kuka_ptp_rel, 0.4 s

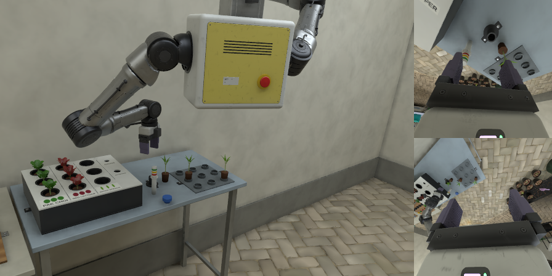R joints 131 37 -112 83 121 -98 41, 545 -248 704, 0 0 -100, 0 -100 0, 94. L joints 9 45 -43 126 41 -98 108, 311 234 187, -3 0 -100, 81 -59 -2, 74. Torso joints 560. Base. Camera -1007 407 706, 90 -29 -33, -29 -96 7

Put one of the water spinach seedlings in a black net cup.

R: PTP_REL {A1 -0.01, A2 0.01, A3 0.00, A4 0.06, A5 0.02, A6 0.02, A7 0.05}
L: PTP_REL {A1 5.65, A2 -10.62, A3 -5.45, A4 -7.44, A5 -5.73, A6 -2.43, A7 -1.27}
